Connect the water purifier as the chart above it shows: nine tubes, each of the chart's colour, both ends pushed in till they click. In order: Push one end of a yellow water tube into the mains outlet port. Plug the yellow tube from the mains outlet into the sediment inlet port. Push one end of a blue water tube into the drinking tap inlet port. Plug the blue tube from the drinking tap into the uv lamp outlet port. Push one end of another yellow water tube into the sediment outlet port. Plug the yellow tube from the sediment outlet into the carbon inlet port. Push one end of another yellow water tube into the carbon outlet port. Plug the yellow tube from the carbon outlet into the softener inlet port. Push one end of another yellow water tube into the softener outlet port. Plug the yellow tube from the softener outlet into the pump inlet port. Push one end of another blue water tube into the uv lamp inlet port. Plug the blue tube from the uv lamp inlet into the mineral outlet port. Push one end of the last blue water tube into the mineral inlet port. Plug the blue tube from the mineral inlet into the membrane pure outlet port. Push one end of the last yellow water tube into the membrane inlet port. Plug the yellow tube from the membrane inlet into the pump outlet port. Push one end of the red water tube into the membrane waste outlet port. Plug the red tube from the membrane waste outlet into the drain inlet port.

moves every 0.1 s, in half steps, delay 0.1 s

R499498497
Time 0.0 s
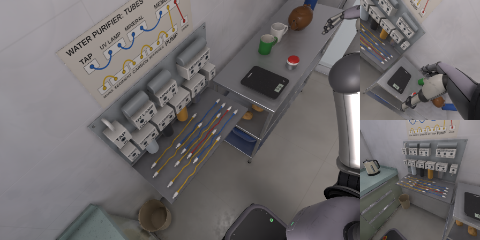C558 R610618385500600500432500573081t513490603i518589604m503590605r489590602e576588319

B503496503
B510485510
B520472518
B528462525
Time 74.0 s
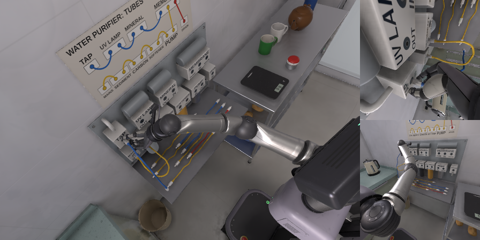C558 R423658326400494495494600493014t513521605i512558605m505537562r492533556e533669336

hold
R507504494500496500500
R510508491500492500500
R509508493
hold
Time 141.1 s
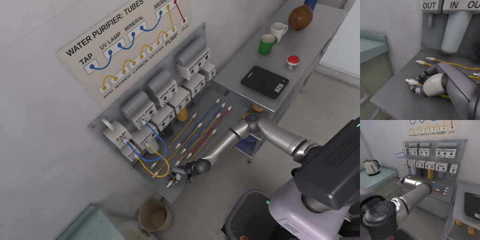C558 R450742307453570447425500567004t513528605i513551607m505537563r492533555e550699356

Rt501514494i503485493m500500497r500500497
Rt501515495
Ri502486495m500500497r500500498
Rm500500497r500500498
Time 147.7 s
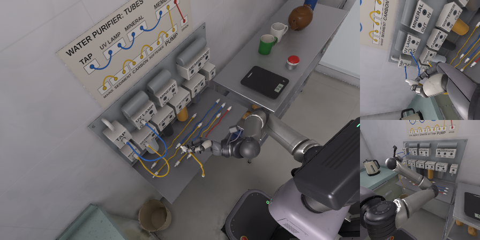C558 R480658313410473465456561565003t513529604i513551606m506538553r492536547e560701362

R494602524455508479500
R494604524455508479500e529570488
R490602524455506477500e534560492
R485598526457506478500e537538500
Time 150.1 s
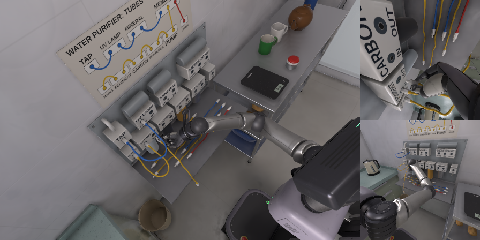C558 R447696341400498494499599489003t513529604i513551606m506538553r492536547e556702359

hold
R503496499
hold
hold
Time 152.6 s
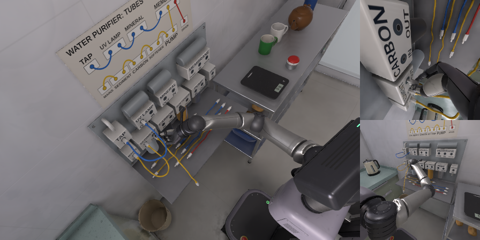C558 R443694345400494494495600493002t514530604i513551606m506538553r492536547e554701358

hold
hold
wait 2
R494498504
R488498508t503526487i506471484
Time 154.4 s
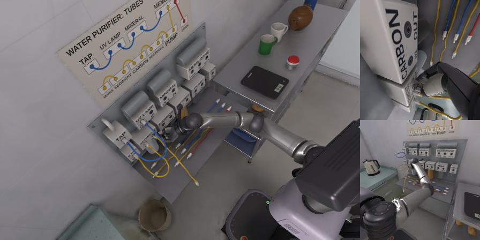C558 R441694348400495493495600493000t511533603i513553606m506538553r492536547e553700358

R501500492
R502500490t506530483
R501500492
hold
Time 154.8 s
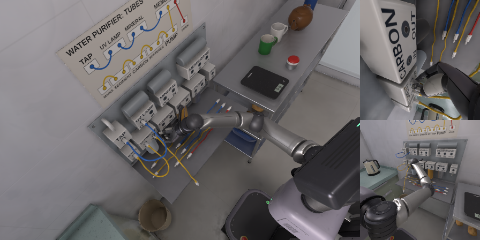C558 R441694347400494494495600493000t513532603i513552606m506538553r492536547e553700358

hold
hold
R500498496t501517493i503481493
R501498498t499500500i500500501
Rt500499500i500501500
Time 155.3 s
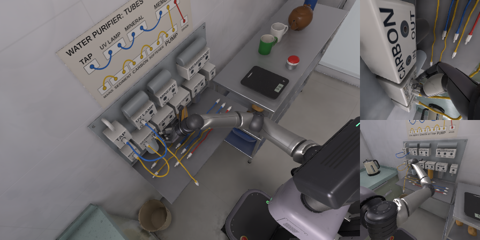C558 R441694347400494494494600493001t512531604i513553606m506538553r492536547e553700358

R505498498t500498500i500502500
R532500502t501497500i500503499
R565500505t500491500i500507499m500500502r500499502
R600500505498502499500t500490500m500498503r500499504e587512545
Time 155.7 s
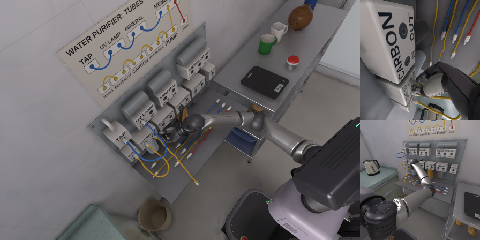C558 R445694348400494494494600493008t513527604i513557606m506538553r492536547e557701360

R621504496493504497500i500503500m500498506r500499504e602508547
R628514480483508493500t500497500m500499506r500499505
R625526466475510487500i500499500m500500505r500499504
R606536453468514484500m500501504r500499504
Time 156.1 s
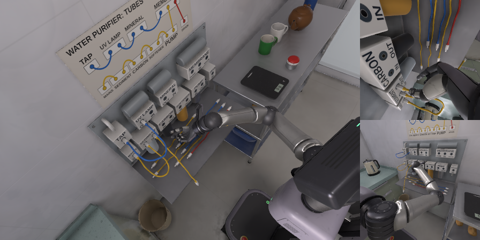C558 R465696346400496498497599487015t512520604i513560606m506536560r492534553e573703367

R586542449462518482500m500500502e559502514
R570544447460520481500m500501501
R564544446458520480500
R561544447458520480500
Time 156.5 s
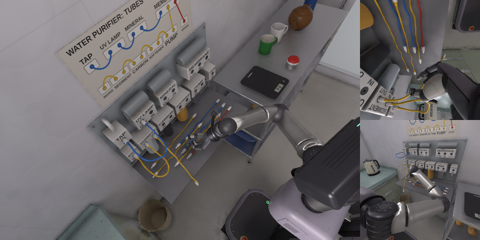C558 R478703339401507508504594466016t512520604i513559605m506536562r492534556e582704369

R559544447458520480500
R558544449458520480500
R556544450458520480500
R551542452458520480500
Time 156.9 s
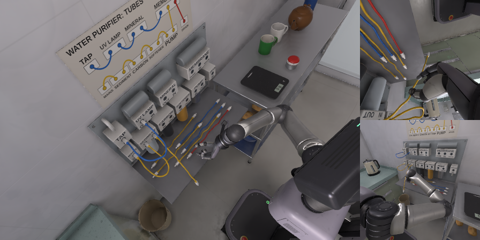C558 R488711331404521516508583444016t512520604i513559605m506537562r492534556e587707369

R545542454458520480500
R535542458458520480500e511528489
R524542462458520480500e507532488
R515542465458520480500
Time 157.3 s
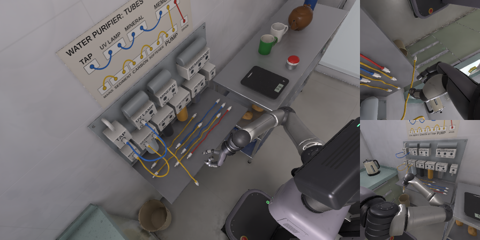C558 R495719325409535521509566425016t512520604i513559605m506537562r492534556e589711368

R507540468458520480500
R503540471458520480500
R500540474458520480500
R500542474458520480500
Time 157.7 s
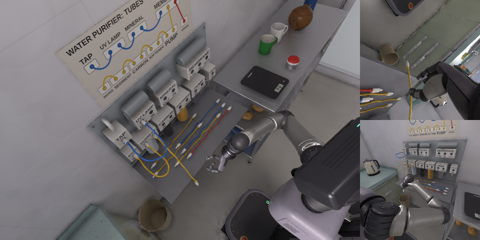C558 R496726320416550521506546411016t512520604i513559605m506537562r492534556e589716366

R498540473458520480500
R498540473460520481500
R498540473460520481500e504534480
R500542474460520481500
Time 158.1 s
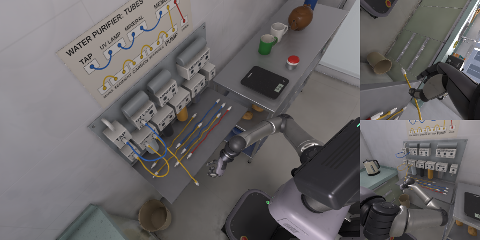C558 R496733316425563517499524403016t512520604i513559605m506537562r492534556e589720363

R499542476458522482500
R497542477458522482500
R491544479458522480500
R484546480458520480500
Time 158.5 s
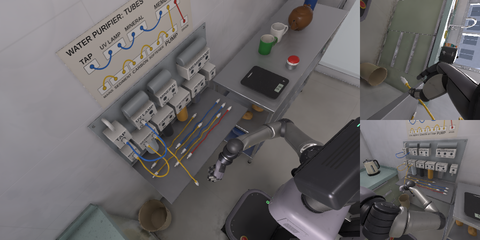C558 R496740312433574509488501401016t512520604i513559605m506537562r492534556e591726360

R476548486458520480500
R463550491459520483500
R453552498462520482500e476536468
R461538499472514488500
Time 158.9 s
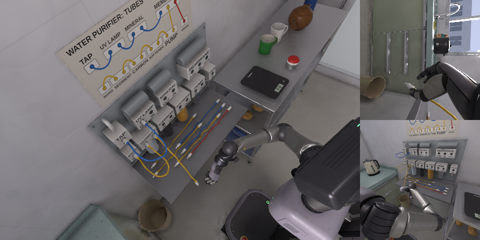C558 R491749310442582498476481405016t512520604i513559605m506537562r492534556e589731355

R477522499
hold
hold
hold
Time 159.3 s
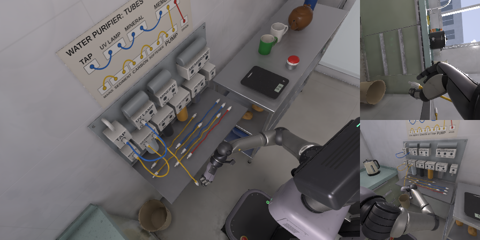C558 R489752310445583494472475407016t512520604i513559605m506537562r492534556e587733353

R482504492501500498500
R463506485
R450510484
R453510487
R469508496
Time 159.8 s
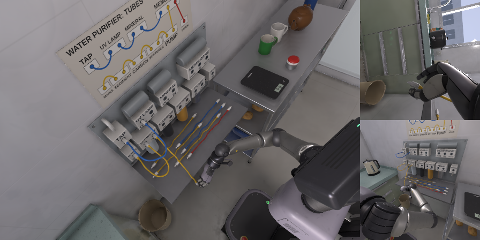C558 R483753308445584494472475407016t512520604i513559605m506537562r492534556e581734351

R484502498
hold
hold
hold
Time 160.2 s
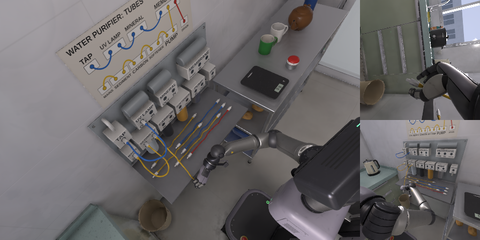C558 R480754308445583494472475407016t512520604i513559605m506537562r492534556e579734351

Rt500503501i500496500
R501500498i500495500
Rt500504500i500495500
Rt500505500i500495500
Rt500505500i500495500
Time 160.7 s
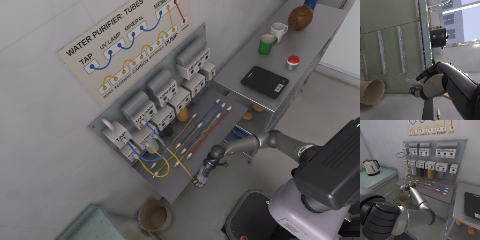C558 R480754308445583494472475407010t513523605i513555605m506537562r492534556e579734351

Rt500505500i501494500
Rt500505500i501494500
Rt500503499i500497499
Rt501508497i501492497m500500499r500500499
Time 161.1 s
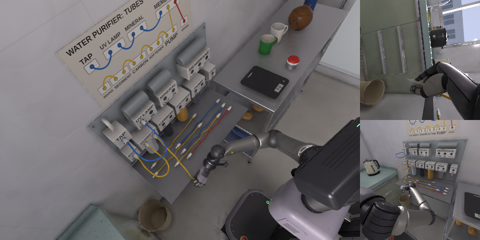C558 R480754308445583494472475407004t513527605i513551606m506537562r492534556e579734351

Rt501513495i502487495m500500497r500500497
Rt501515495i502486495
Rm500500497
Rm500500497r500500498
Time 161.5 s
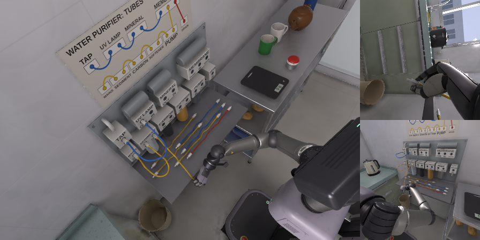C558 R480754308445583494472475407003t513528604i513550605m506537559r492534553e579734351

Rr500500498
Rm500500497r500500498
hold
Rm500500498r500500498
R503482499506498502500m500500498
R512452498513494505500
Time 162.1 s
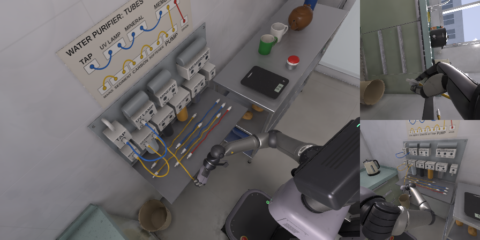C558 R480754308445583494472475407003t513528604i513550605m506537555r492534550e579733351

R520426504523488512500i503486494m500501498r500501498
R525412513531482515500
R526416526536480517500e502458536
R523426538540478519500e506460533
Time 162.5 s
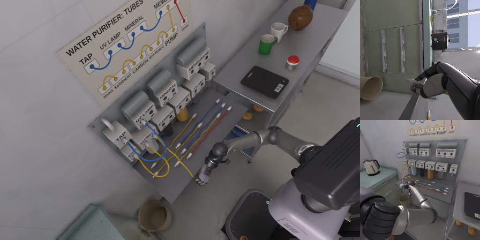C558 R483742309440580501480486403003t512528604i515549605m506538553r492535548e579728356

R522438546540478519500t503514495i501486495r500501499e513460531
R520448552542478520500e520446541
R520454556542478520500e526440541
R519458558542478520500
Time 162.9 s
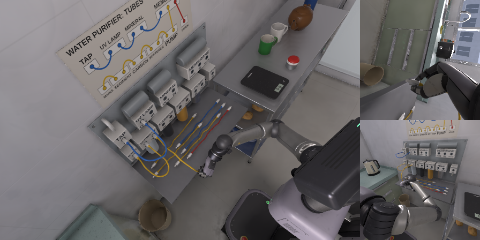C558 R487732317431571510492507401003t513528604i514550605m506538553r492536547e582720362

R519458558539478521500
R519458558539478521500
R517458557541478521500e537448526
R517458557542478520500e535446525
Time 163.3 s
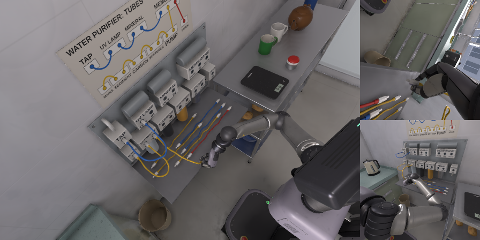C558 R489725327421560516502528404003t513529604i513550605m506538553r492536547e587712367

R512460555542478520500
R507460551540478519500
R497460544542478520500
R488462538542478520500
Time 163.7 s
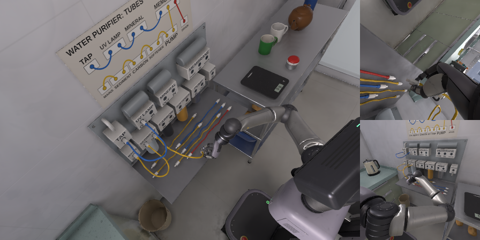C558 R491718337413546517510550414003t513529604i513550605m506538553r492536547e592706370

R478462532542478520500
R471464527542478520500
R467464523541478521500
R463464521541478521500
